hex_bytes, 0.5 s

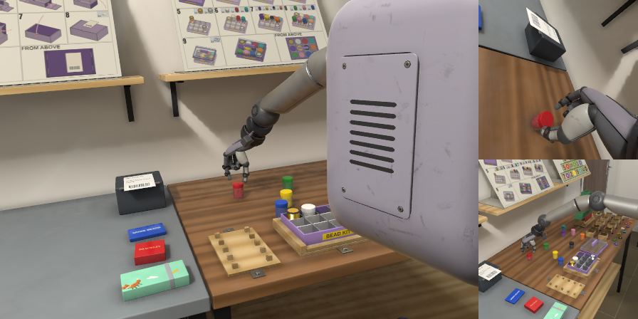R -27 308 961, 1 100 0, -79 0 61, 24, tips 12 14 104, 13 65 106, 5 37 62, -8 34 55. Base. Camera 367, -2 26 97, 100 7 0

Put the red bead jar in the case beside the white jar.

7F87F38AD80280681FB26800800800800800800800800800800800800800800800
